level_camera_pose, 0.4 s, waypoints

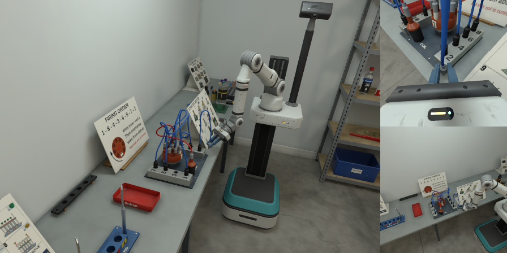R 171 838 1420, -72 57 -40, -51 -4 86, 17. Base. Camera 1716, 3 45 89, 100 -6 0
R543709605428557460449496586017 B500500500

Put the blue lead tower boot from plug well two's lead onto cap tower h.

R541694592427565480465489593000
